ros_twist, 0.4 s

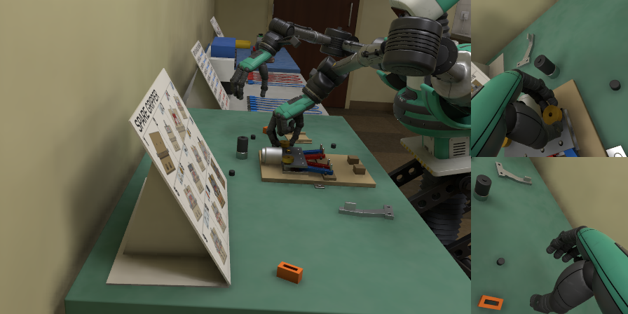R 556 -151 128, 0 -1 -100, 86 51 -1, 67, tips 15 6 125, 21 88 126, 4 88 126, -12 88 122, -28 90 109. L 467 84 55, -1 0 -100, -100 -9 1, 22, tips 16 -29 124, 24 -65 125, 6 -67 125, -10 -40 61, -21 -40 54. Base. Camera 617 1288 446, -2 -94 -35, -100 0 5

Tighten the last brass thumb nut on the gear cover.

right_twist: {linear: {x: 0.000, y: 0.000, z: 0.000}, angular: {x: 0.00, y: 0.00, z: 0.00}}
right_gripper: {position: 0.066}
right_thumb: {thumb_x: 0.000, thumb_y: 0.000, thumb_z: 0.000}
right_index: {index_x: 0.000, index_y: 0.000, index_z: 0.000}
right_middle: {middle_x: 0.000, middle_y: 0.000, middle_z: 0.000}
right_ring: {ring_x: 0.000, ring_y: 0.000, ring_z: 0.000}
right_little: {little_x: 0.000, little_y: 0.000, little_z: 0.000}
left_twist: {linear: {x: -0.003, y: 0.002, z: -0.001}, angular: {x: -0.02, y: 0.01, z: -1.76}}
left_gripper: {position: 0.007}
left_thumb: {thumb_x: 0.000, thumb_y: 0.000, thumb_z: 0.000}
left_index: {index_x: 0.000, index_y: 0.000, index_z: 0.000}
left_middle: {middle_x: 0.000, middle_y: 0.000, middle_z: 0.000}
left_ring: {ring_x: 0.000, ring_y: -0.002, ring_z: -0.003}
left_little: {little_x: 0.000, little_y: -0.001, little_z: -0.003}
cmd_vel: {linear: {x: 0.000, y: 0.000}, angular: {z: 0.000}}
